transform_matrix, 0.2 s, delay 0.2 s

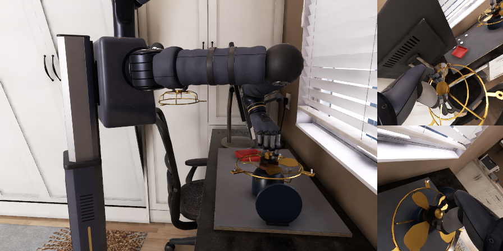R 465 -289 160, 0 0 -100, -15 -99 0, 21, tips 15 21 124, 15 72 125, 6 43 74, -10 40 66, -22 40 59. L 405 323 325, 0 0 -100, -87 49 1, 33, tips 15 -24 124, 23 -71 126, 7 -72 125, -10 -43 56, -22 -42 51. Base. Camera -117 -932 454, 41 89 -23, 91 -42 -2
right matrix: 0.989 -0.149 0.001 0.465 -0.149 -0.989 0.003 -0.289 0.001 -0.003 -1.000 0.160; gripper: 0.021; thumb: 0.015 0.021 0.124; index: 0.015 0.072 0.125; middle: 0.006 0.043 0.074; ring: -0.010 0.040 0.066; little: -0.022 0.040 0.059
left matrix: -0.493 -0.870 -0.004 0.405 -0.870 0.493 0.003 0.323 -0.001 0.005 -1.000 0.325; gripper: 0.033; thumb: 0.015 -0.024 0.124; index: 0.023 -0.071 0.126; middle: 0.007 -0.072 0.125; ring: -0.010 -0.043 0.056; little: -0.022 -0.042 0.051
base: 0.000 0.000 0.000

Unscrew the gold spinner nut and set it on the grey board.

right matrix: 0.986 -0.169 0.002 0.465 -0.169 -0.986 0.003 -0.289 0.001 -0.003 -1.000 0.161; gripper: 0.017; thumb: 0.015 0.026 0.124; index: 0.015 0.068 0.125; ring: -0.010 0.041 0.066
left matrix: -0.492 -0.870 -0.004 0.404 -0.870 0.492 0.004 0.322 -0.001 0.005 -1.000 0.326; gripper: 0.018; thumb: 0.016 -0.043 0.119; index: 0.024 -0.062 0.124; middle: 0.005 -0.063 0.122; little: -0.021 -0.042 0.051
